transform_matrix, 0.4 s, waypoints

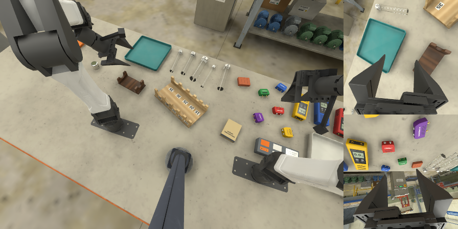R 335 -335 120, 48 27 -83, -39 92 7, 75. L 344 341 105, 39 -43 -81, -92 -14 -37, 75. Camera -74 10 580, 40 12 -91, 32 -95 1
right matrix: -0.786 -0.390 0.480 0.335 -0.291 0.918 0.269 -0.335 -0.546 0.072 -0.835 0.120; gripper: 0.075
left matrix: -0.044 -0.920 0.390 0.344 -0.893 -0.140 -0.429 0.341 0.449 -0.367 -0.815 0.105; gripper: 0.075

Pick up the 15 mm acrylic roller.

right matrix: -0.800 -0.345 0.491 0.334 -0.234 0.933 0.274 -0.327 -0.553 0.104 -0.827 0.124; gripper: 0.061
left matrix: -0.085 -0.927 0.365 0.345 -0.902 -0.084 -0.424 0.330 0.423 -0.366 -0.829 0.104; gripper: 0.066
